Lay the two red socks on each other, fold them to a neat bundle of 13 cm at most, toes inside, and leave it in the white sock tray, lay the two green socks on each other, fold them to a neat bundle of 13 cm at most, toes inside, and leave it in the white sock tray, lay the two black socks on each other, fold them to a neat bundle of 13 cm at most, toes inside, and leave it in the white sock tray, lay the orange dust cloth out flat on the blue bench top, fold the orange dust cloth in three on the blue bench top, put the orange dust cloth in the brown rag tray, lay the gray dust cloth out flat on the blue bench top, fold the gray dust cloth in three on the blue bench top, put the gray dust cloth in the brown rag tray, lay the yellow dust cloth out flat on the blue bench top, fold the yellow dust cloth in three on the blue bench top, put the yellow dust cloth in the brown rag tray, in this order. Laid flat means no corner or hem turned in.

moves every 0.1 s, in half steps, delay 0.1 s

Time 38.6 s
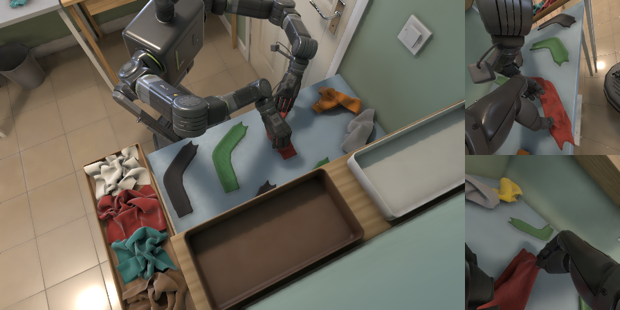C567 R540743369517595473551468420000t515539626i519553626m504550627r487547622l472549609e465670357 L542742415500600500545500589054t515488625i521418626m504419625r487419622l472417609e545716508

R495486512479500488500 L516470522
R495490510483500490500 L512474517
R495494506487502493500 L509480513
R496496504 L505490507e501488506
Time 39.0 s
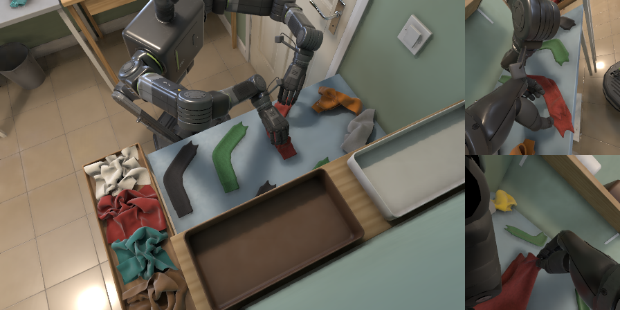C567 R540740371525588460547453425000t515540626i519553626m504550627r487547622l472549609e468669360 L545736419500600500545500589054t515488625i521418626m504419625r487419622l472417609e545713510

R498496502498500498500 Le502492504
hold
R498498500
hold
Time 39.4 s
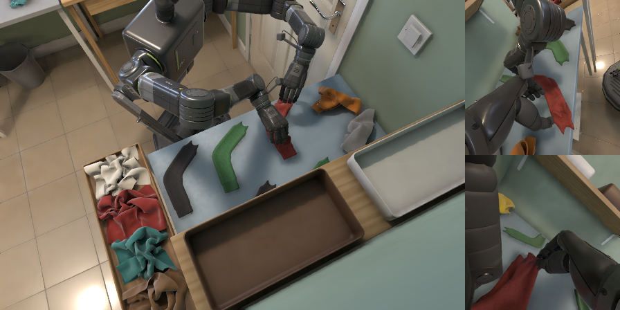C567 R540740372527587458546450427000t515540626i519553626m504550627r487547622l472549609e469670361 L546735420500600500545500589054t515488625i521418626m504419625r487419622l472417609e545712511

hold
R500498500506500505500 L496508502t500497500i500503500m500503500r500503500l500504500
R500498500513500509500 L494520499t500491500i500508500m500508500r500509500l500509500
R502498498523500514500 L492532499t500488500i500512500m500512500r500512500l500513500
R504498498527500515500 L490536499t500488500i500512500m500512500r500512500l500511500
